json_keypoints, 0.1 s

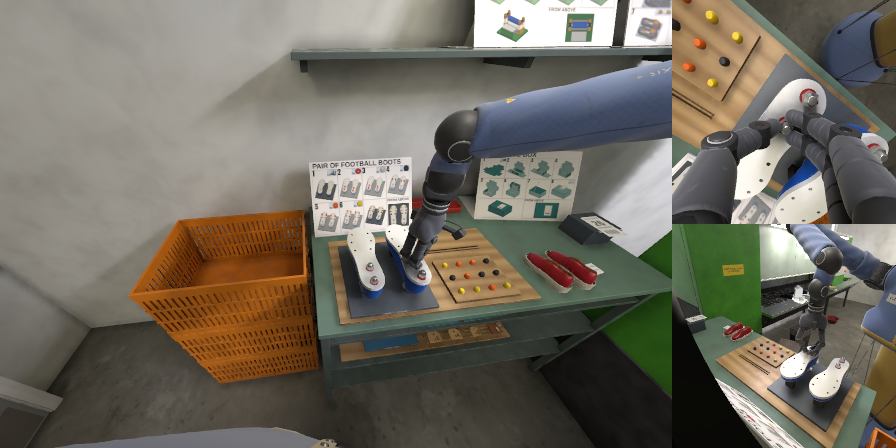R 631 -28 146, 0 0 -100, -89 46 0, 4, tips 0 -15 176, 15 11 177, -15 12 177. Base. Camera 136 28 639, 72 29 -64, 37 -93 0
{"arm": {"points": [631.4, -28.5, 266.4, 642.1, -33.8, 146.4, 620.6, -22.6, 146.5], "thumb": [0.0, -15.3, 176.3], "index": [15.2, 10.6, 177.3], "middle": [-15.2, 12.3, 177.2]}, "base": [0.0, 0.0, 0.000]}

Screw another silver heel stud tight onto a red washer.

{"arm": {"points": [630.6, -28.8, 267.4, 636.7, -36.3, 147.4, 624.3, -20.7, 147.4], "thumb": [0.0, -3.8, 171.5], "index": [15.2, 2.6, 173.9], "middle": [-15.2, 4.3, 173.7]}, "base": [0.0, 0.1, 0.000]}
